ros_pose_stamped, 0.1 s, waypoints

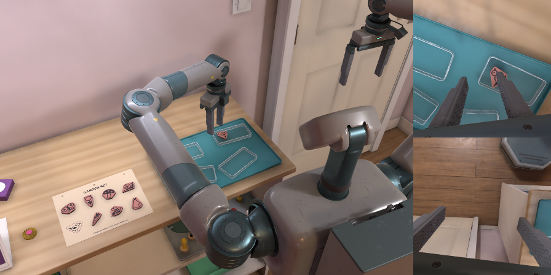R 455 -396 316, 0 0 -100, 0 100 0, 128. L 649 34 79, 0 0 -100, 56 -83 -1, 51. Base. Camera -389 473 1073, 68 -27 -68, -37 -93 0
right_pose: {position: {x: 0.4554, y: -0.3965, z: 0.3160}, orientation: {x: 0.001, y: 1.000, z: 0.000, w: 0.000}}
right_gripper: {position: 0.1280}
left_pose: {position: {x: 0.6486, y: 0.0343, z: 0.0791}, orientation: {x: -0.956, y: -0.294, z: 0.002, w: 0.003}}
left_gripper: {position: 0.0510}
base: {forward: 0.0000, left: 0.0000, turn_left: 0.000}

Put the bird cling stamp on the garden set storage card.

right_pose: {position: {x: 0.4554, y: -0.3960, z: 0.3161}, orientation: {x: 0.001, y: 1.000, z: 0.000, w: 0.001}}
left_pose: {position: {x: 0.6566, y: 0.0015, z: 0.0655}, orientation: {x: -0.954, y: -0.299, z: 0.002, w: 0.001}}
base: {forward: 0.0001, left: 0.0003, turn_left: 0.000}
